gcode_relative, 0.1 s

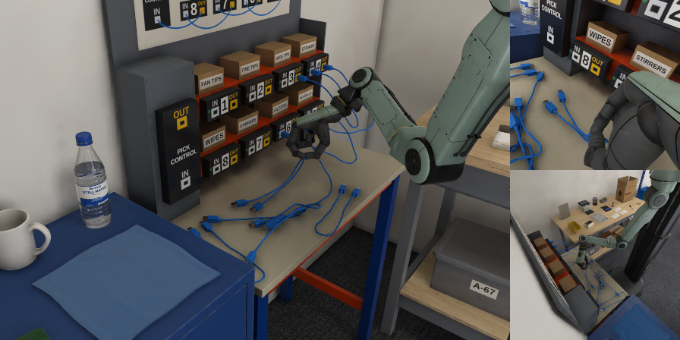R 567 -82 104, -13 34 -93, 86 50 6, 0, tips 22 49 128, 25 61 130, 8 54 76, -14 52 67. Base. Camera -176 830 714, 63 -61 -48, -69 -72 2

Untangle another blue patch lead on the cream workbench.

G91 G1 X-2.5 Y-10.8 Z-18.4 A-1.2 B0.3 C-0.2 S0.2
